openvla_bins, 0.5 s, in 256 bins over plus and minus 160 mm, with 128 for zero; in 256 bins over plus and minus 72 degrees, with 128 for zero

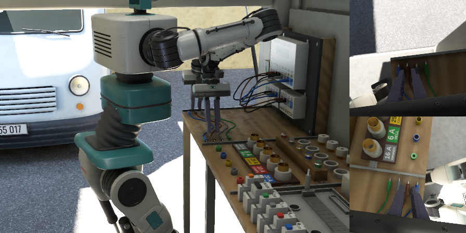R 139 48 1555, 5 100 2, -99 5 -13, 18. L 92 -47 1867, -4 84 54, 99 -5 16, 18. Base. Camera 540, -1 -96 -29

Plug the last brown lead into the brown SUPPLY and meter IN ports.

128 144 133 127 131 129 36 128 144 134 127 130 128 36 128 128 128
